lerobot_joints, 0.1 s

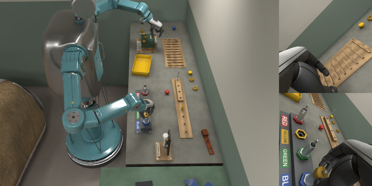R joints 11 72 -15 118 79 -53 -18, 418 -320 99, 1 0 -100, 71 71 1, 22, tips 16 27 124, 24 65 125, 6 64 125. L joints 59 72 -53 114 56 -66 41, 508 360 170, 0 1 -100, -100 0 0, 16, tips 15 -25 125, 15 -69 126, 6 -43 74. Torso joints 305. Base. Camera 384 -1195 1139, 0 71 -71, 100 -1 -1
{"right_j1.pos": 10.8, "right_j2.pos": 72.1, "right_j3.pos": -14.5, "right_j4.pos": 118.0, "right_j5.pos": 79.4, "right_j6.pos": -52.7, "right_j7.pos": -17.6, "right_grip.pos": 23, "right_thumb_x.pos": 15.7, "right_thumb_y.pos": 27.3, "right_thumb_z.pos": 124.5, "right_index_x.pos": 23.8, "right_index_y.pos": 64.9, "right_index_z.pos": 125.0, "right_middle_x.pos": 5.7, "right_middle_y.pos": 64.3, "right_middle_z.pos": 124.9, "left_j1.pos": 59.2, "left_j2.pos": 72.3, "left_j3.pos": -52.9, "left_j4.pos": 113.7, "left_j5.pos": 56.3, "left_j6.pos": -65.7, "left_j7.pos": 41.5, "left_grip.pos": 17, "left_thumb_x.pos": 14.9, "left_thumb_y.pos": -24.7, "left_thumb_z.pos": 124.8, "left_index_x.pos": 15.2, "left_index_y.pos": -68.8, "left_index_z.pos": 125.7, "left_middle_x.pos": 6.2, "left_middle_y.pos": -43.1, "left_middle_z.pos": 73.8, "t1.pos": 305.0, "forward.pos": 0.0, "left.pos": 0.0, "turn_left.pos": 0.0}

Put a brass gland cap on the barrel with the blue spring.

{"right_j1.pos": 5.9, "right_j2.pos": 72.4, "right_j3.pos": -11.4, "right_j4.pos": 123.3, "right_j5.pos": 65.8, "right_j6.pos": -51.6, "right_j7.pos": 3.2, "right_grip.pos": 8, "right_thumb_x.pos": 17.7, "right_thumb_y.pos": 42.3, "right_thumb_z.pos": 120.5, "right_index_x.pos": 22.8, "right_index_y.pos": 57.9, "right_index_z.pos": 123.0, "right_middle_x.pos": 5.7, "right_middle_y.pos": 58.3, "right_middle_z.pos": 121.9, "left_j1.pos": 59.3, "left_j2.pos": 72.3, "left_j3.pos": -52.8, "left_j4.pos": 113.7, "left_j5.pos": 56.4, "left_j6.pos": -65.8, "left_j7.pos": 41.4, "left_grip.pos": 17, "left_thumb_x.pos": 14.9, "left_thumb_y.pos": -24.2, "left_thumb_z.pos": 124.8, "left_index_x.pos": 15.1, "left_index_y.pos": -68.5, "left_index_z.pos": 125.7, "left_middle_x.pos": 6.3, "left_middle_y.pos": -43.2, "left_middle_z.pos": 73.7, "t1.pos": 303.9, "forward.pos": 0.0, "left.pos": 0.0, "turn_left.pos": 0.0}
